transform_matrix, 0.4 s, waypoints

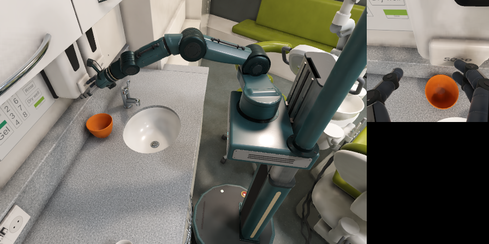R 718 -21 306, 84 11 -53, 13 -99 -1, 68, tips 0 -41 123, 10 41 124, -10 40 123. Camera 224 627 834, 12 -70 -70, -99 -16 0
matrix: 0.527 0.128 0.840 0.718 0.062 -0.992 0.112 -0.021 0.848 -0.007 -0.530 0.306; gripper: 0.068; thumb: 0.000 -0.041 0.123; index: 0.010 0.041 0.124; middle: -0.010 0.040 0.123

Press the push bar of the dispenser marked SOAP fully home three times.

matrix: 0.525 0.139 0.840 0.713 0.070 -0.990 0.120 -0.022 0.848 -0.004 -0.530 0.305; index: 0.010 0.042 0.123; middle: -0.010 0.041 0.123
